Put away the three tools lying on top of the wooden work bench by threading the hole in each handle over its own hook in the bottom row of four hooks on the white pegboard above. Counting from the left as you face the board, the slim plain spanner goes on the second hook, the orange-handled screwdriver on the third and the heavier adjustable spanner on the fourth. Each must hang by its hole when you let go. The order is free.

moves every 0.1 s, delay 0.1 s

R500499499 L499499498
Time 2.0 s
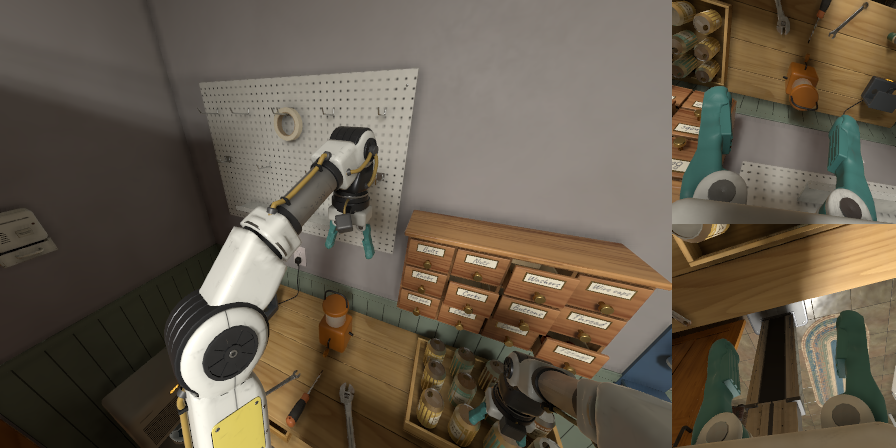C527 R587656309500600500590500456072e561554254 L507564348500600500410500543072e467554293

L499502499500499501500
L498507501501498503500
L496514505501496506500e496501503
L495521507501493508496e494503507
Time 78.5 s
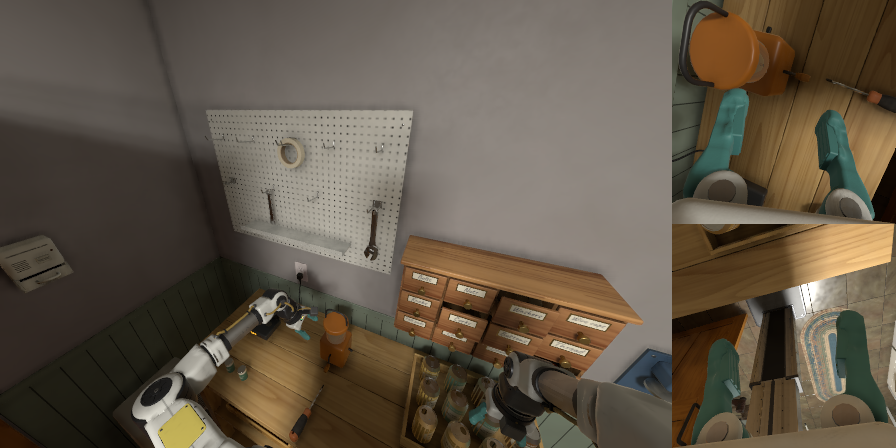C527 R588656309500600500590500456072e562554254 L479677385548587510454535418051e416630310

L502533469495526510500
L500534470495526508500
L499534471494527508500
L498535471494527507500
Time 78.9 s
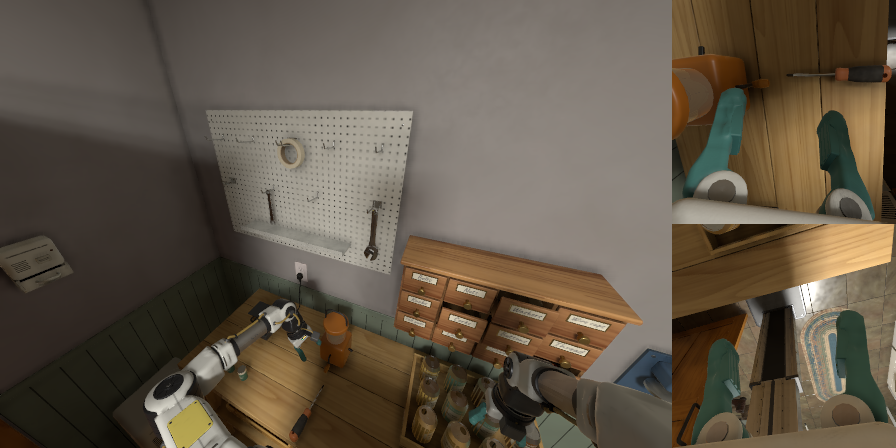C527 R588656309500600500590500456072e562554254 L479690374538592491427524436054e417633312

L497536472494527507500
L495537473493527506500
L494536475492526506500
L493535477492526506500
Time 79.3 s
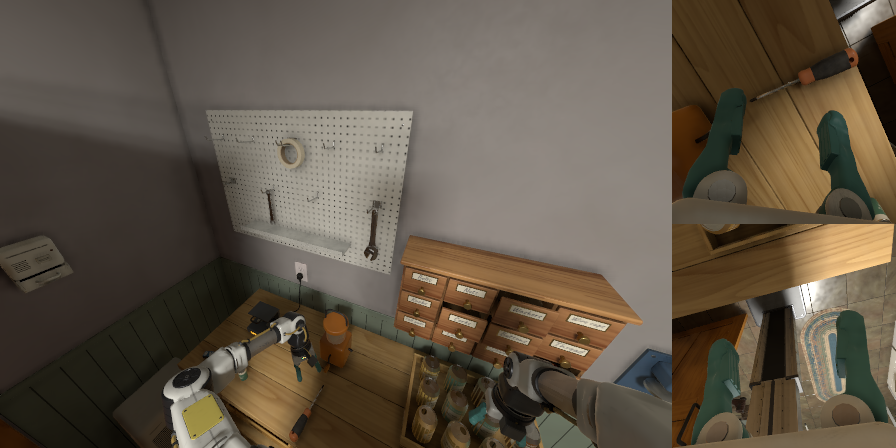C527 R588656309500600500590500456072e562554254 L477706363522593470406512468054e421636316

L492534479493526506503
L491533480492527506500
L490533480491526505500e520515512
L490532481491526505500
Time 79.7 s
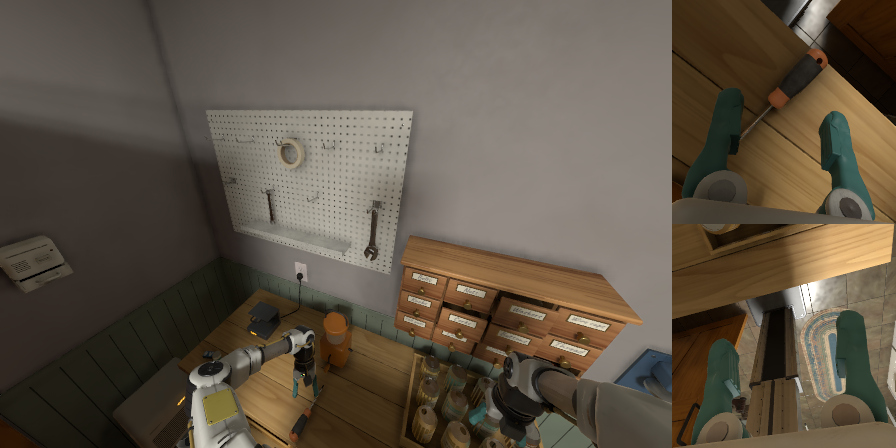C527 R588656309500600500590500456072e562554254 L474720355500589455400502505057e428639322

L491529482491524505500
L493525484491521504500
L495520487492517503500
L497514490494512502500
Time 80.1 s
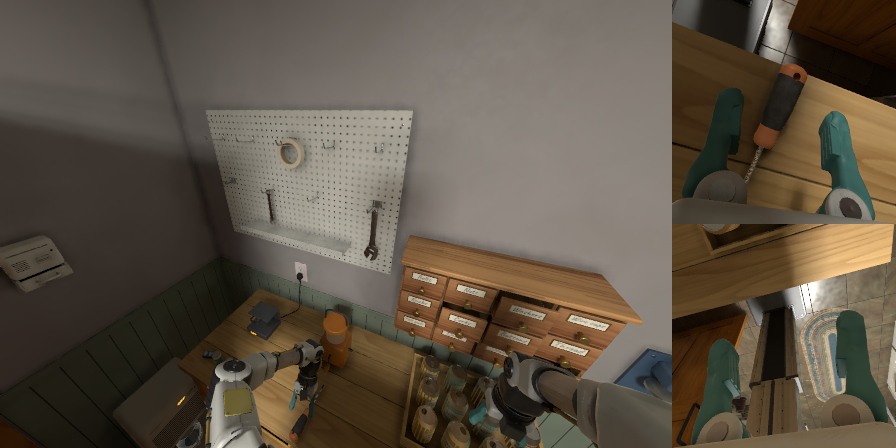C527 R587656309500600500590500456072e562554254 L470733348477581446408500538057e439646327

L498508493496508502500
L499504496498504501500
hold
hold
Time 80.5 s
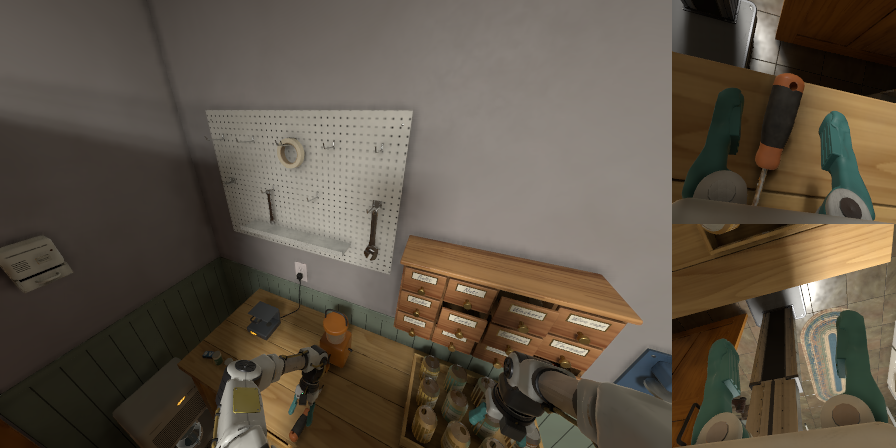C527 R587656309500600500590500456072e562554254 L469736347472578444411500545057e442648328

hold
hold
hold
L500500500
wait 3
L501504501
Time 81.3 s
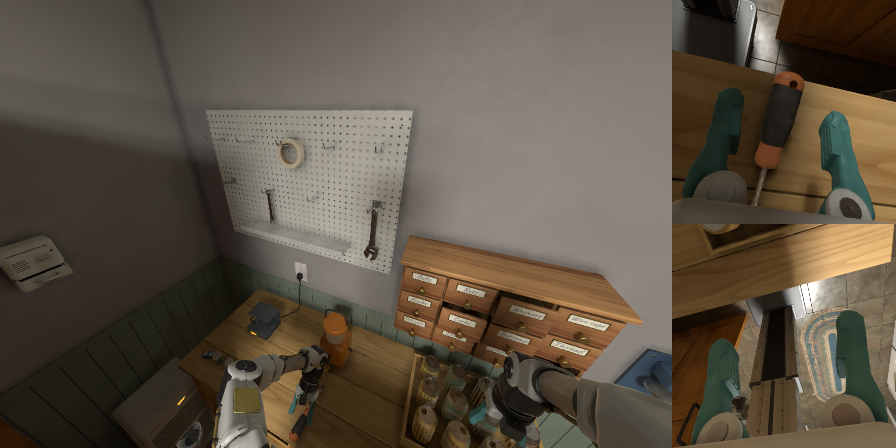C527 R587656309500600500590500456072e562554254 L469736347472578444411500545057e442648328

L501511504
L502518507501501500500
L502522508
L501521505
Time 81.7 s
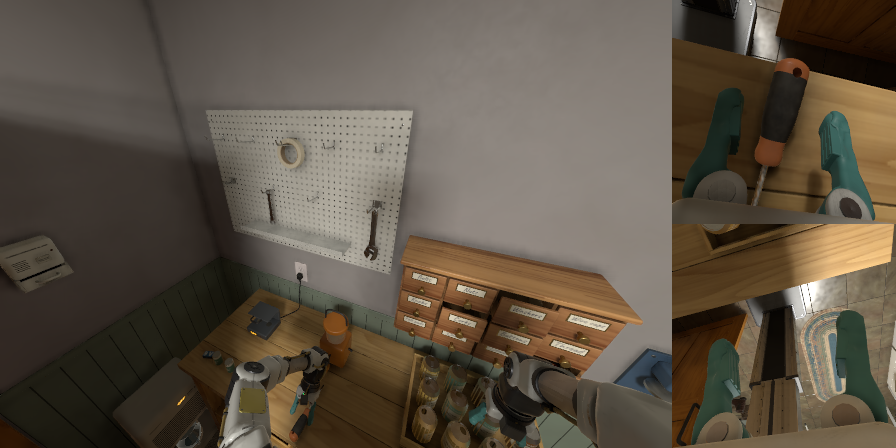C527 R587656309500600500590500456072e562554254 L469742349472578445411500546057e446651329

L501518502
L501514500
L500511500
L500510499
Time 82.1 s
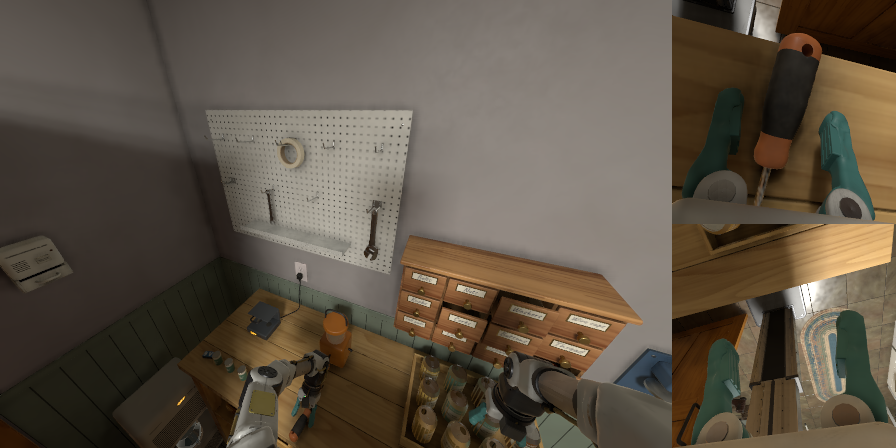C527 R587656309500600500590500456072e561554254 L469750351472579445411500546057e454656328

L501508499
L501505499
L500501499501500500500
L500499499
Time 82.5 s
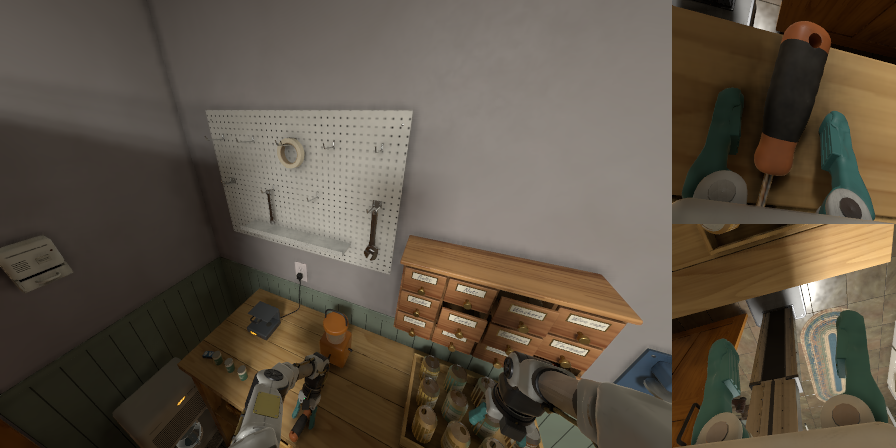C527 R587656309500600500590500456072e561554254 L470752351472579445411500546057e457658328

L500498499501500500460
L500499499500500500460
L500499499500500500460
hold
